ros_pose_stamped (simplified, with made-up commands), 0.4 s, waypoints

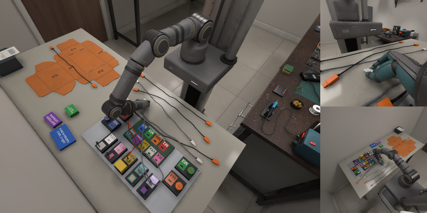R 400 -20 10, -56 -41 -72, -63 77 5, 1, tips 16 29 104, 13 49 104, 5 37 57. Base. Camera 747 357 696, -45 -36 -82, -67 74 5
pose: {position: {x: 0.4004, y: -0.0204, z: 0.0096}, orientation: {x: 0.322, y: -0.869, z: 0.102, w: 0.362}}
gripper: {position: 0.0013}
thumb: {thumb_x: 0.0158, thumb_y: 0.0290, thumb_z: 0.1037}
index: {index_x: 0.0133, index_y: 0.0490, index_z: 0.1043}
middle: {middle_x: 0.0052, middle_y: 0.0366, middle_z: 0.0569}
base: {forward: 0.0000, left: 0.0000, turn_left: 0.000}

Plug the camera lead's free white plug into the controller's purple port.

pose: {position: {x: 0.4024, y: -0.0201, z: 0.0237}, orientation: {x: 0.299, y: -0.886, z: 0.138, w: 0.325}}
gripper: {position: 0.0000}
thumb: {thumb_x: 0.0140, thumb_y: 0.0432, thumb_z: 0.0982}
index: {index_x: 0.0155, index_y: 0.0355, index_z: 0.0988}
middle: {middle_x: 0.0052, middle_y: 0.0366, middle_z: 0.0539}
